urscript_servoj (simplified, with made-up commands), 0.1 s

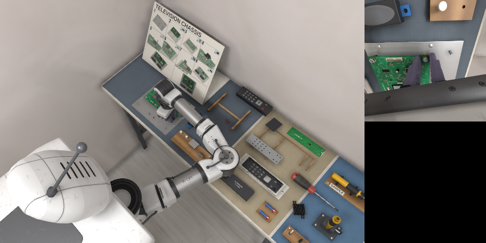R joints 25 87 -84 112 -91 96 165, 636 237 28, 0 0 -100, -98 -20 0, 18. Torso joints 529. Base. Camera 245 -395 1282, 28 41 -87, 70 -71 -10
servoj([0.4310, 1.5159, -1.4726, 1.9493, -1.5846, 1.6818, 2.8874])
rq_move(214)
set_torso([0.529])
set_base([0.000, 0.000, 0.0000])

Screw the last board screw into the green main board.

servoj([0.4298, 1.5268, -1.4588, 1.9483, -1.5698, 1.6905, 2.8846])
rq_move(202)
